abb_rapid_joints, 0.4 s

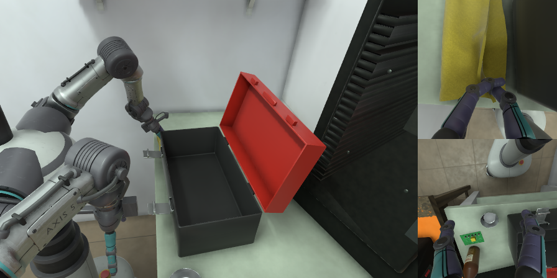R joints 161 62 50 127 -52 -95 -35, 220 -220 221, 0 0 -100, 0 100 0, 83, tips 0 -50 96, 8 49 97, -8 49 97. L joints 134 5 -34 125 120 -38 -49, 325 321 45, 53 0 -85, 0 -100 0, 0, tips 0 -3 96, 8 15 89, -8 -3 99. Torso joints 173. Camera 300 -511 634, 18 80 -57, 98 -18 6
T_ROB_R: MoveAbsJ [161.3,62.2,50.2,126.6,-51.9,-95.0,-35.1], vmax, fine, tool0;
T_ROB_R: g_MoveTo 83.2;
T_ROB_R: Set_thumb [0.0,-49.9,96.1];
T_ROB_R: Set_index [7.6,49.1,96.8];
T_ROB_R: Set_middle [-7.6,49.1,96.8];
T_ROB_L: MoveAbsJ [134.0,5.4,-34.0,125.3,119.9,-37.6,-49.2], vmax, fine, tool0;
T_ROB_L: g_MoveTo 0.0;
T_ROB_L: Set_thumb [0.0,-3.0,95.6];
T_ROB_L: Set_index [7.6,15.2,88.6];
T_ROB_L: Set_middle [-7.6,-3.3,98.7];
Set_torso [173.0];

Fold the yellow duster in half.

T_ROB_R: Set_thumb [0.0,-49.8,96.1];
T_ROB_R: Set_index [7.6,49.0,96.9];
T_ROB_R: Set_middle [-7.6,49.0,96.9];
T_ROB_L: MoveAbsJ [134.2,4.8,-33.5,125.9,120.4,-37.7,-49.1], vmax, fine, tool0;
T_ROB_L: g_MoveTo 0.3;
T_ROB_L: Set_thumb [0.0,-28.0,69.0];
T_ROB_L: Set_index [7.6,22.7,81.7];
T_ROB_L: Set_middle [-7.6,27.0,75.7];
